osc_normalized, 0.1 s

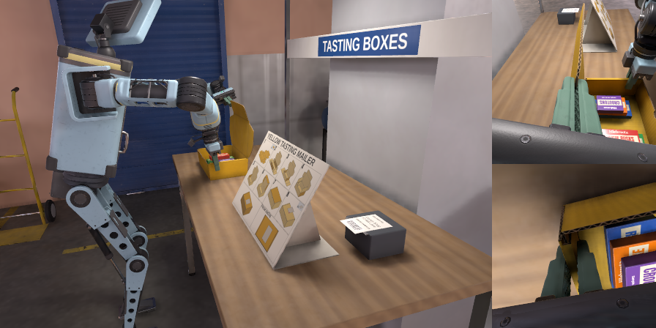R 453 -139 858, 14 0 -99, 0 100 0, 9. L 597 108 1097, 10 -95 -29, -96 -2 -29, 2. Base. Camera 178 -1508 1326, 27 91 -31, 95 -30 -4

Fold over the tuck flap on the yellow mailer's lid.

[0.000, 0.000, 0.000, 0.000, 0.000, 0.000, 1.00, -0.035, 0.000, -0.022, -0.002, -0.213, 0.001, 1.00, 0.000, 0.000, 0.000]
